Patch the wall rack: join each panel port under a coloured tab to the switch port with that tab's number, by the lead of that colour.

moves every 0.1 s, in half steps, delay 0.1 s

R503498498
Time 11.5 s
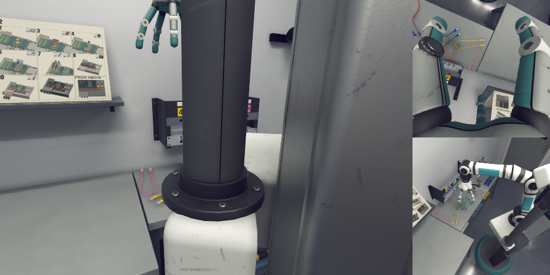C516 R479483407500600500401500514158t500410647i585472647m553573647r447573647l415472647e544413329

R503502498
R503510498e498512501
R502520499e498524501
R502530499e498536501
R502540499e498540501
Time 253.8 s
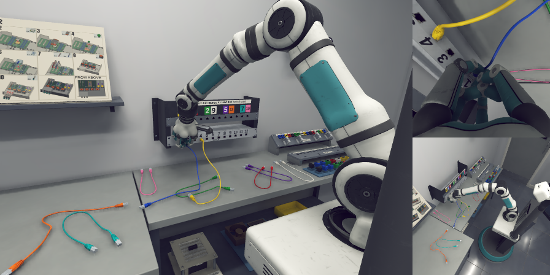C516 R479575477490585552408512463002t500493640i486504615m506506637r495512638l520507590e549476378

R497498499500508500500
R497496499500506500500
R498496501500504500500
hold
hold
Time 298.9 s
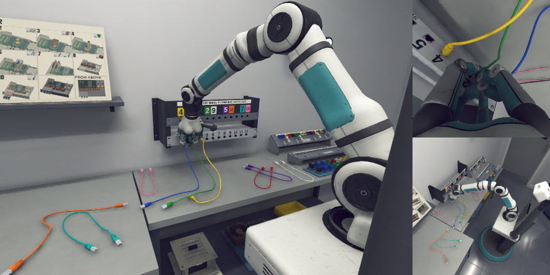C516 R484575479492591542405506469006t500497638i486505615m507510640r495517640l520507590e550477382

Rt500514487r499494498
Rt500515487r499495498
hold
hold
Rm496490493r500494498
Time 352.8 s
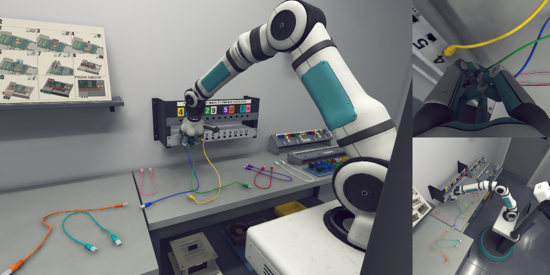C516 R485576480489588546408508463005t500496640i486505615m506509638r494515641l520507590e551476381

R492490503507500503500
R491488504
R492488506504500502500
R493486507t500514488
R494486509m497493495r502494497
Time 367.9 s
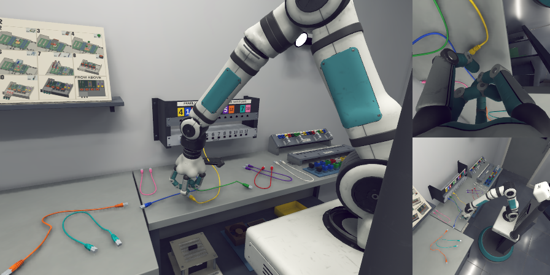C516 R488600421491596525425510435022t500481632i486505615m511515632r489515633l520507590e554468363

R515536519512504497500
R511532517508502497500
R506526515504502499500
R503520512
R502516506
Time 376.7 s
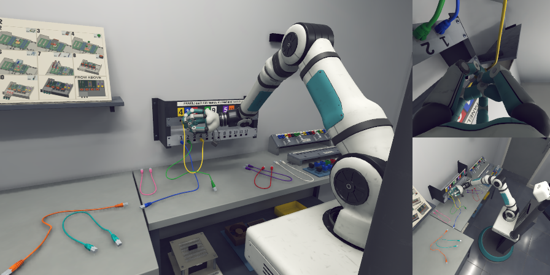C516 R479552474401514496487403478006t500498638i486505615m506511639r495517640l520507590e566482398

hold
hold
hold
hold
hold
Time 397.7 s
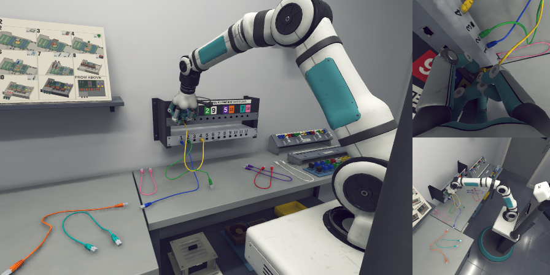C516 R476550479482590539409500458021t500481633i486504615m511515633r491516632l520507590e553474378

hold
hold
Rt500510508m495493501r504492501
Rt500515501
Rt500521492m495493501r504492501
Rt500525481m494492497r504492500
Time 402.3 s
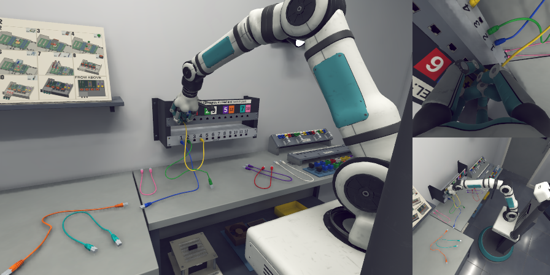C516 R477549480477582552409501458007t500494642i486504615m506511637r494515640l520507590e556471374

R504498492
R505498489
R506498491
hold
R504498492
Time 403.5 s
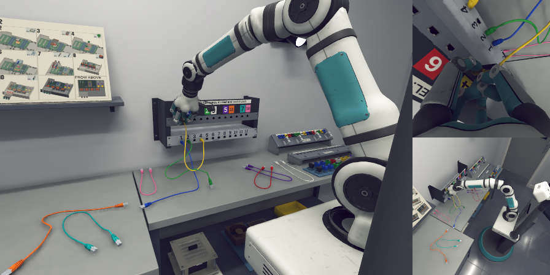C516 R477549478477582552409501458018t500487643i486504615m510516641r489516643l520507590e557470372

Rt500493501m495495501r503497501
Rt500499499m495496501r505495500
Rt500502498m498499502r504495500
Rt500502498m500501502r503495500
Rt500502497r499497500
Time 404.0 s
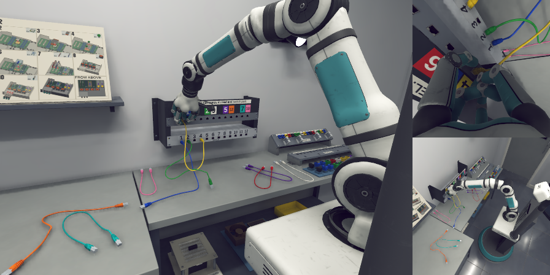C516 R477549478477582552409501458018t500478644i486504615m509513644r493513645l520507590e557470372

Rt500503497r496499500
Rt500503497r493501500
R504498499r491502500
R507488496497500499500r490501500
R506478491r490502501
R507472486496500498500r494500501
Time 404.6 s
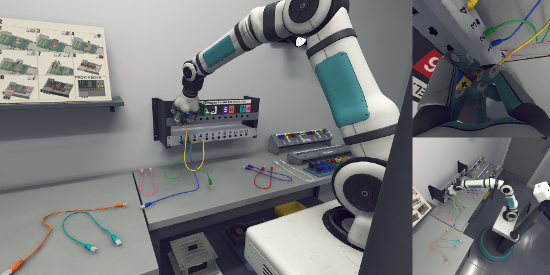C516 R477549478477583551409501458020t500482640i486504615m510514646r488514646l520507590e557470372

R509472477495500496500t500500501r503500501
R506474459493500497500m500499500r507499500
R502480438491500497500r507499500
R501484422487500495500t500499502r505499500
R499488416487500495500m500500501
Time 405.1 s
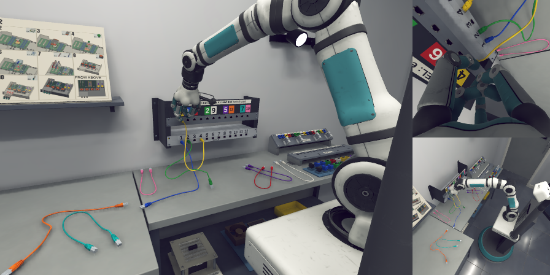C516 R478543469479586546409501458019t500482641i486504615m510513646r488514647l520507590e560467367

R499490416487500495500t500498502
R499488416487500495500t500498502
R498490415487500495500t500498502
R498490415487500495500
R498490415484500494500t500499501
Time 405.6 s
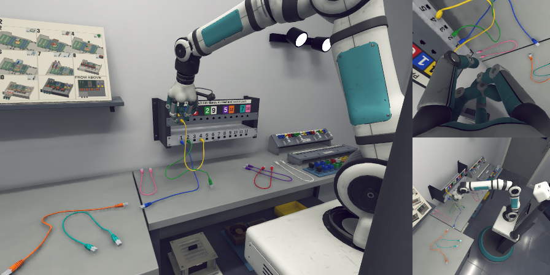C516 R478540446484592536409501458020t500479644i486504615m510514647r490514647l520507590e564464358

R499490421487500495500
R501494451491500497500
R502496482
hold
hold
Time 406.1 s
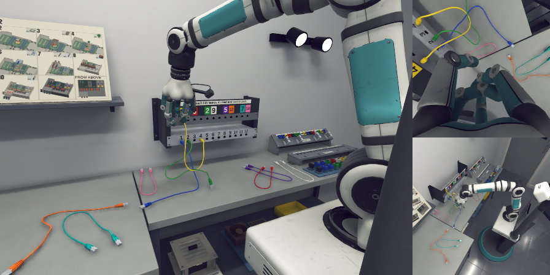C516 R477539430487595528409500458020t500478645i486504615m510514647r490514647l520507590e567463354

hold
R498504494494524506500t500509494i512496515m494492488r505492488l489496529
R493508490488550515500t500511489i566479538m496495487r503495487l438479561
R489512488488560518500t500506489i624460513m499499488r500499488l375459543
R491512487489560519500t500496495m505507497r496505496
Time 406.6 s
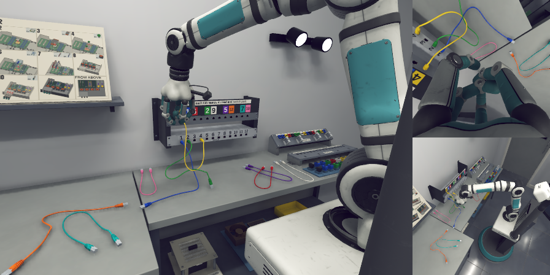C516 R476540429487596526403494475009t500485640i498498632m507508639r493510640l512504616e566463355

R490512485488558518500t500494497m504506497r496506497l418474488
R491510487487558516500m503505498l470490484
R491510487487560516500t500497498i509497492l487496491
R490510485488560518500t500499499m501501499l490497492
R490510485488558518500l493498494
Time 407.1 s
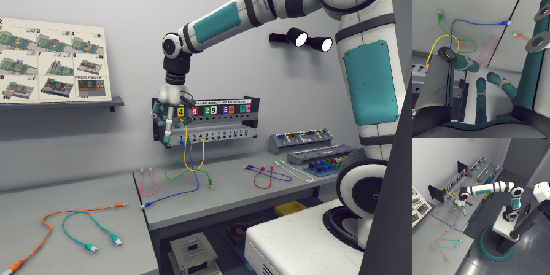C516 R473544426486596522407479530021t500481633i610464632m511515633r489515633l395466635e564464355

R491510487487558516500
R490510490486560515500
R489510488486560515500
R491512487486560515500
R491512487486560515500
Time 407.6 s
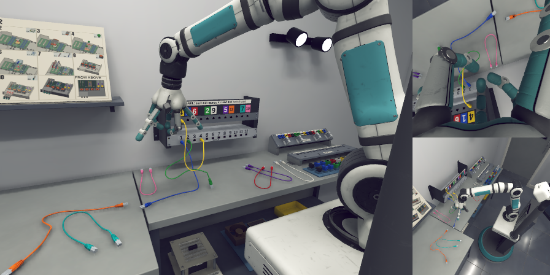C516 R469547423484597519436475573022t500481633i613463629m511515633r489515633l388464630e563464356

R491510487486560515500
R490510485485560513500
R490510485485558513500
R491510487487558513500
R491510487486560512500
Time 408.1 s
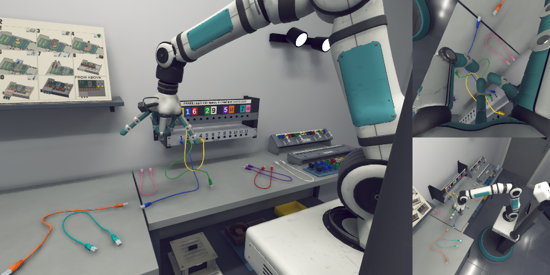C516 R466550419482597516488482598022t500481633i613463629m511515633r489515633l388464629e561464356

R491512487483560511500
R491514487482560510500
R492516488482560510500
R493520490483558507500
R496526491481558503500
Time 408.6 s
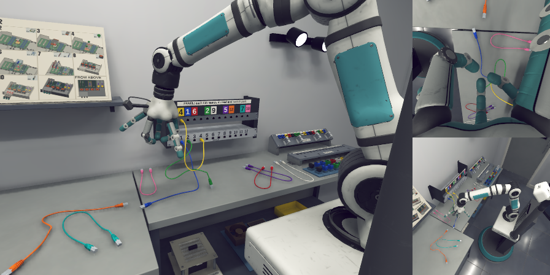C516 R463554416480597512543497590022t500481633i613463629m511515633r489515633l388464629e559465357

R499532491478558503500
R501536494477558501500
R504538495477558501500
R503538493477558499500
R503538493478558496500
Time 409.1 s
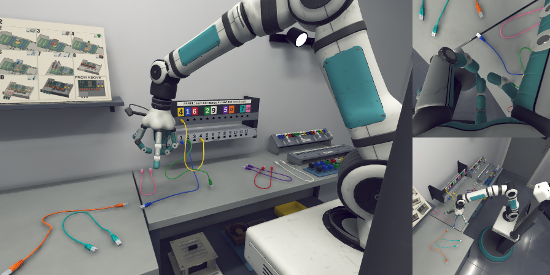C516 R461564414482598502586514548022t500481633i613463629m511515633r489515633l388464629e554468361

R501540494477558494500
R501540494478558496500
R501538494479558495500
R503538493479558490500
R503540493479558487500
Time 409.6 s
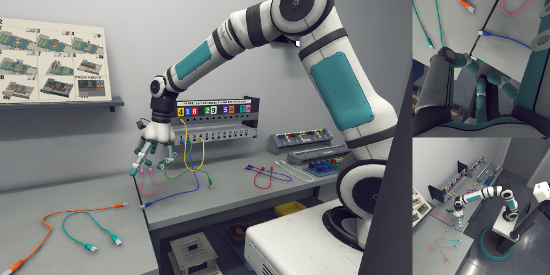C516 R461575412486598491599514494022t500481633i613463629m511515633r489515633l388464629e548471366

R502540496478556489500
R502536496479552490500
R502522496487534495500
R503506498
hold
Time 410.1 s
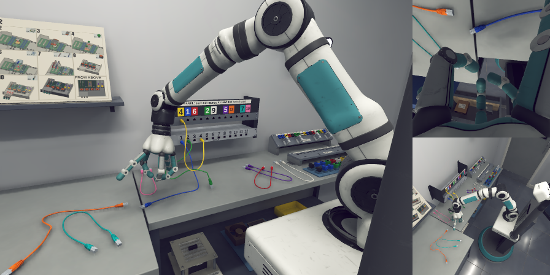C516 R461585411488597479586499448022t500481633i613463629m511515633r489515633l388464629e542476371

hold
Ri500500499l501500500
Ri491503507l511503508
Ri486505511l518506513
Ri485505511l518506512
Rl519506510
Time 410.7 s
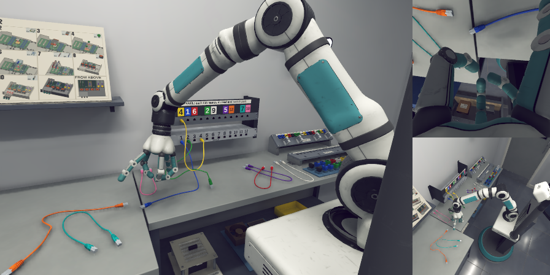C516 R461585411488597479585499448022t500481633i606465634m511515633r489515633l396466636e542476371

Rl519506509
Rl520506507
Rl520507506
Rl520507504
Rl520507503
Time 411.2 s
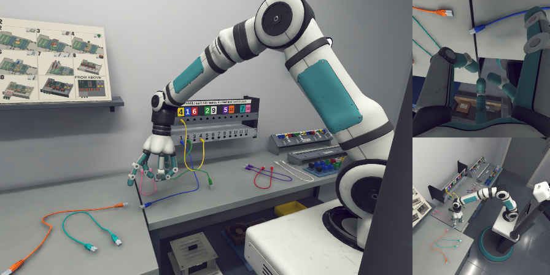C516 R461585411488597479585499448022t500481633i596469641m511515633r489515633l425476649e542476371

Rl521507501
Rl520506500
Ri493502504l520506498
Ri489504505l520506497
Ri480507508l519506496
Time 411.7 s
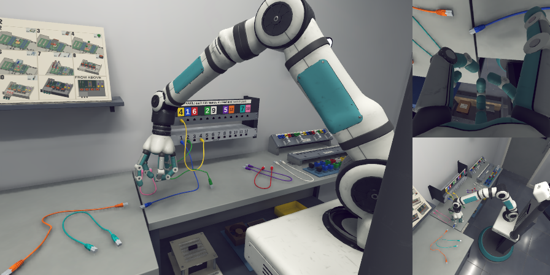C516 R461585411488597479585499448022t500481633i595469642m511515633r489515633l455485652e542476371

Ri480507507l519506494
Ri480507506l518506493
Ri480507504l518506492
Ri479507502l517506490
Ri479506501l516505489
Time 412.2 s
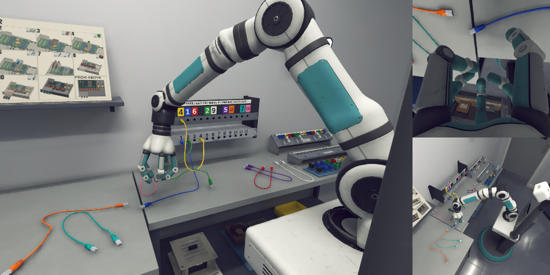C516 R461585411488597479585499448022t500481633i567478652m511515633r489515633l483494643e542476371

Ri479506499l515505488
Ri480506498l514505487
Ri480507496l513504486
Ri481507495l512504486
Ri481506494l511503485
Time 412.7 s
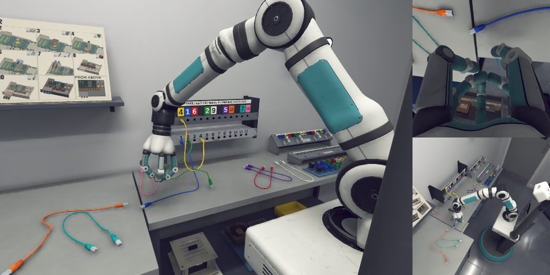C516 R461585411488597479585499448022t500481633i539487651m511515633r489515633l504501628e542476371

R502500499i482506492l510503485
R503518498i482506491l509503484
R503536498i483505490l506502486
R502544499i484505489l503501489
R502540499i485505488l500500492
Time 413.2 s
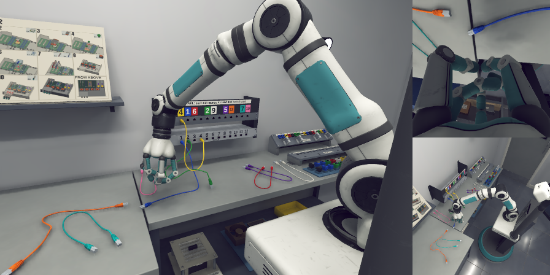C516 R461588410488597479585499448022t500481633i512496641m511516633r489515633l519506605e541477372

R503524498i486505487l499500493
R504506499i487504486
Ri488504485
Ri489504485
R502498499i492503487
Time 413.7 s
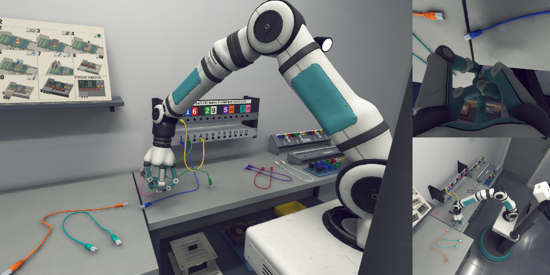C516 R461595410488597479585499448022t500481633i489503621m511516633r488516633l520507593e539479374

Ri494502489
hold
hold
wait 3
R493514512499510503500
R484530523497518507500
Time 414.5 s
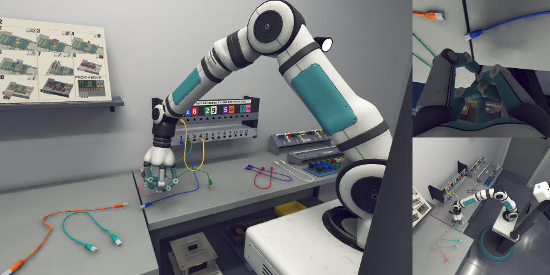C516 R461595410488597479585499448022t500481633i486505615m511516633r488516633l520507590e539479374

R482540527497522509500
R482538527498522508500
R485534520500520507500
R486532515500516507500
R488528503
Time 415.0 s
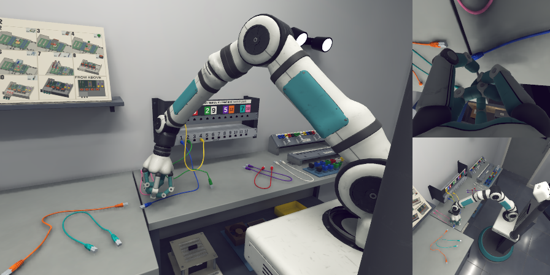C516 R456604417478596480575503433022t500481633i486505615m511516633r488516633l520507590e535484379

R491524497499504503500
R494518494
R497516495500500500500
R501512497
R502508499
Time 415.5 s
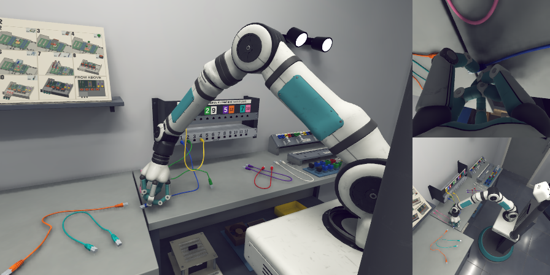C516 R453611417475595480571504430022t500481633i486505615m511516633r488516633l520507590e532488381

R503508498
R502508499
hold
hold
hold
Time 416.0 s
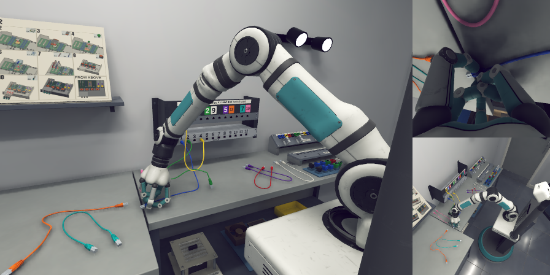C516 R453613417475595481572504430022t500481633i486505615m511515632r488516633l520507590e531489382

R502502499
hold
hold
Rt500509502m496493501r505493501
Rt500516501
Rt500521493m496493501r505493501
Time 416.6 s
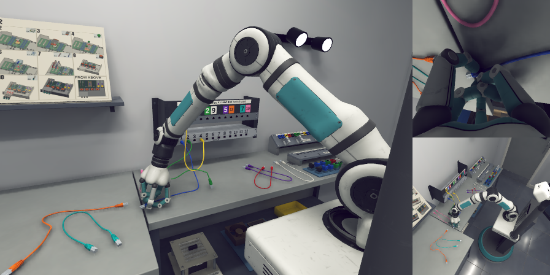C516 R453614417476595481572504430019t500482633i486505615m509514631r489515633l520507590e531489382

Rt500524482m495493500r506492498
Rt500524481m495492499r505491498
R505502497t500524480m496492500r504489497
Rt500524480m497491500r503487496
R505506497t500524480m498489498r503487495
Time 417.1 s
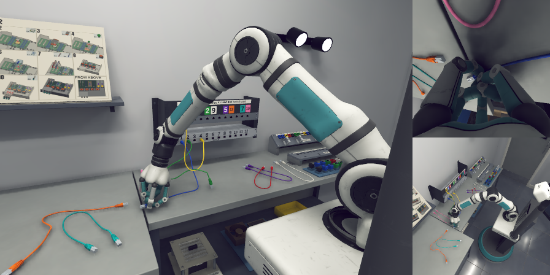C516 R452613417475595481572504430006t500494636i486505615m505510635r492515638l520507590e531489382

Rt500524479m498489496
Rt500524479r504486493
hold
hold
R503510493t500512491r504486493
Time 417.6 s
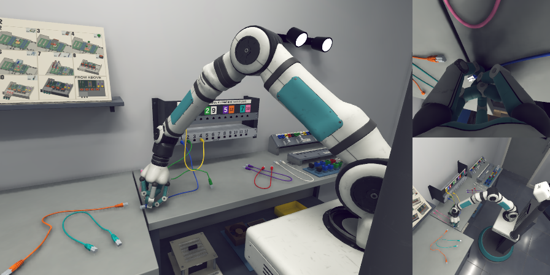C516 R453612418475595481572505430005t500497639i486505615m505510638r492516640l520507590e531489382

R503508491r504486494
R506502494
R508496497m499493496r503487495
R509490499t500514489r503488495
R508482502t500515488r503488495
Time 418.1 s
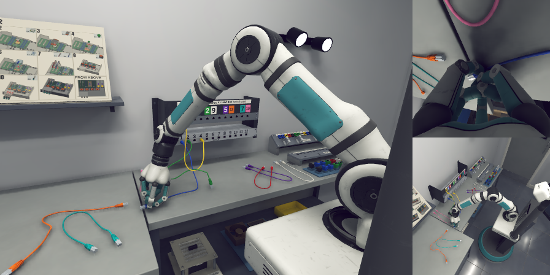C516 R453612417476595481572504430005t500495640i486505615m505509639r492515641l520507590e532488381

R508478504
R508480504
R506488501
hold
hold
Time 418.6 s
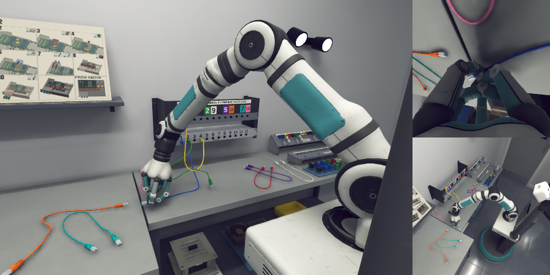C516 R454608418475595481572504430005t500496640i486505615m505510639r492515642l520507590e534486381

R517480489514478500500
R529462478528456498500
R534452472532446498500
R534454472532444498500
R534456475530444494500
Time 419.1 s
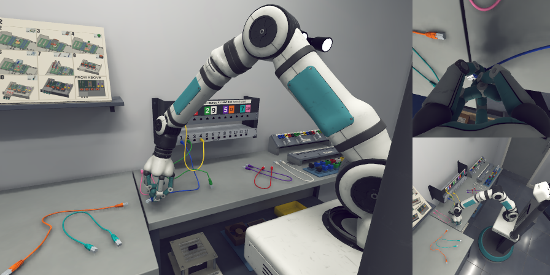C516 R459602415480597490587513452005t500496640i486505615m505510639r492515642l520507590e538480374

R534456475529444493500
R538458481526444492500
R541460489523442494500
R544464497518440495500
R546466503514438495500
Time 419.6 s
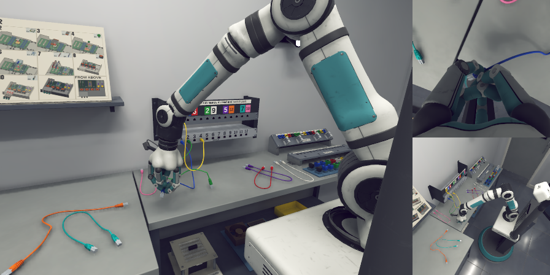C516 R468591410485599507599514507005t500495641i486505615m505510639r492515642l520507590e549470363

R547466509513438494500
R548466511513438494500
R547466509511438495500
R546468507511438495500
R547468509513438494500
